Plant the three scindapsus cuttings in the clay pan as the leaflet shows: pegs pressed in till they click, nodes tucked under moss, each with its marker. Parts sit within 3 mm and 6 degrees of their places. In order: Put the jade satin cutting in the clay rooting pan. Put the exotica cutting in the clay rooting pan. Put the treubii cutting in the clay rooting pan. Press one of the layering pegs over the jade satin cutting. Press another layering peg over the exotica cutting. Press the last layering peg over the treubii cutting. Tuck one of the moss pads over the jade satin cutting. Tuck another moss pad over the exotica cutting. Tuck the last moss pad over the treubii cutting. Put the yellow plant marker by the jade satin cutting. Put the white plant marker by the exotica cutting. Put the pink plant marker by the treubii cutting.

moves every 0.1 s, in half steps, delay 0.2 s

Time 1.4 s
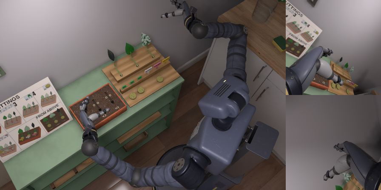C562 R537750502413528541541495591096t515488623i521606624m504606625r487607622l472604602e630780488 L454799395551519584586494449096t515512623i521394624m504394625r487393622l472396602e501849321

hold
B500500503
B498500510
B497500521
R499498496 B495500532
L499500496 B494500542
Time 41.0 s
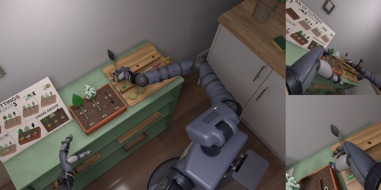C562 R468848468418557491499514599009t515530624i515564626m506544574r490541566l479539560e586809460 L436809349561519577579494439096t515512623i521394624m504394625r487393622l472396602e481856288

R537502587501498504500e545490509
R521500577501498504500
R507500558
R499498538
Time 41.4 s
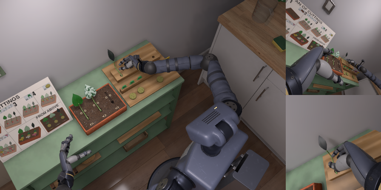C562 R477849487417555489496514599009t515530624i515564626m506544574r490541566l479539560e596808462 L436809349561519577579494439096t515512623i521394624m504394625r487393622l472396602e481857288

R497500518
R500500506
hold
hold
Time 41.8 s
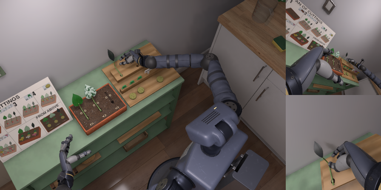C562 R477848492417555489496514599009t515530624i515564626m506544574r490541566l479539560e596807462 L436809349561519577579494439096t515512623i521394624m504394625r487393622l472396602e481857288

hold
R499500498
Re505518496
Re504536493
Re503542491
Re503538491
R500500500e501534491
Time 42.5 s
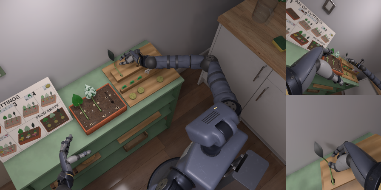C562 R477848492417555489496514599009t515530624i515564626m506544574r490541566l479539560e597813461 L436809349561519577579494439096t515512623i521394624m504394625r487393622l472396602e481856288

Re500522494
hold
hold
hold
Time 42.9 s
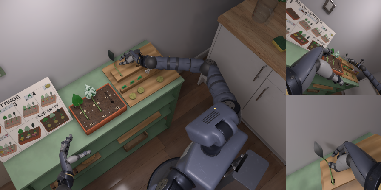C562 R477848492417555489496514599009t515530624i515564626m506544574r490541566l479539560e597818460 L436809349561519577579494439096t515512623i521394624m504394625r487393622l472396602e481857288

R487510498499500502500
R472518498
R468522497
R470518497501502502500
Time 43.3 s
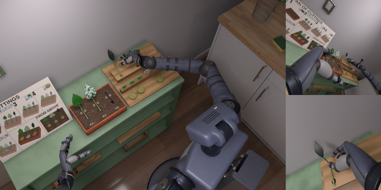C562 R474851491417554489496514599009t515530624i515564626m506544574r490541566l479539560e594820459 L436809349561519577579495439096t515512623i521394624m504394625r487393622l472396602e481856288

R474516496
R478514496
hold
R498502501
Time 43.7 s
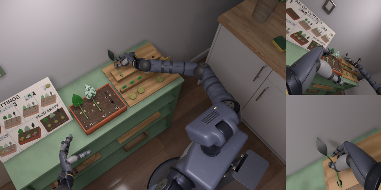C562 R468854491416553490497514599009t515530624i515564626m506544574r490541566l479539560e588822457 L436809349561519577579494439096t515512623i521394624m504394625r487393622l472396602e481856288

R500500500
Rt500505500i501493500
hold
Rt500505500i501493500
Rt500505500i501493500
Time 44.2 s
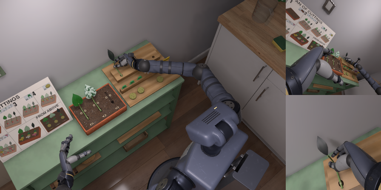C562 R467855491416553490497514599003t515533625i516559626m506544574r490541566l479539560e587822456 L436809349561519577579494439096t515512623i521394624m504394625r487393622l472396602e481856288

Rt500505500i501493499
Rt500505500
Rt500501500
Rt501508497i500495498m500500499r500500499l500500499
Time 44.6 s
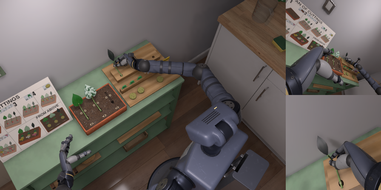C562 R467855491416553490497514599000t515536625i517553626m506544574r490541566l479539560e587823456 L436809349561519577579494439096t515512623i521394624m504394625r487393622l472396602e481856288

Rt502512496i501493498m500500497r500500497l500500497
hold
Rt501510497m500500497r500500497
Rt501505499i501497499m500500499r500500499
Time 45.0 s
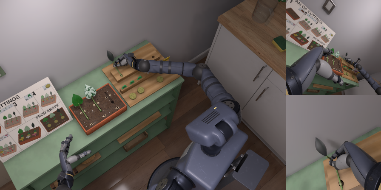C562 R467855491416553490497514599000t515536625i517551626m506544572r490541564l479539557e587822456 L436809349561519577579494439096t515512623i521394624m504394625r487393622l472396602e481856288

Rt500499500i500499500m500500502r500500502l500500502
Rt500498500i500501500r500500502l500500502
Rt500497500i499502501
Rt500497500i499504501
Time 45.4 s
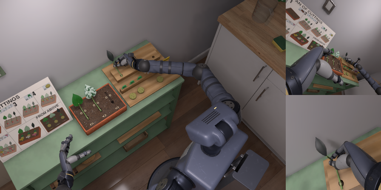C562 R467855491416553490497514599000t515534625i517551626m506544572r490540564l479539558e587822456 L436809349561519577579494439096t515512623i521394624m504394625r487393622l472396602e481856288

Rt500493499i498512500r500500501
Rt500493499i498515500m500500501l500500501
Rt500497499i499509499r500500501
Rt501501500
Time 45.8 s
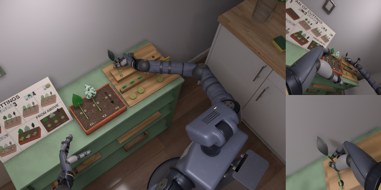C562 R467855491416553490497514599006t515530625i516557626m506544573r490540565l479539559e587822456 L436809349561519577579494439096t515512623i521394624m504394625r487393622l472396602e481856288

hold
Rt500502500
hold
hold
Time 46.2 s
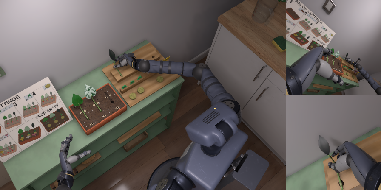C562 R467855491416553490497514599010t515529624i515564625m506544574r490540566l478539559e587822456 L436809349561519577579494439096t515512623i521394624m504394625r487393622l472396602e481856288

hold
hold
hold
hold
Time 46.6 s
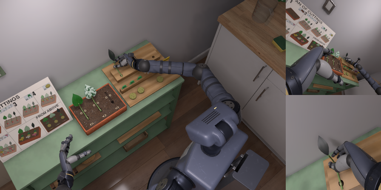C562 R467855491416553490497514599009t515529624i515564625m506544574r490540566l478539559e587822456 L436809349561519577579494439096t515512623i521394624m504394625r487393622l472396602e481856288

hold
R511492501
R523484501
R532482496
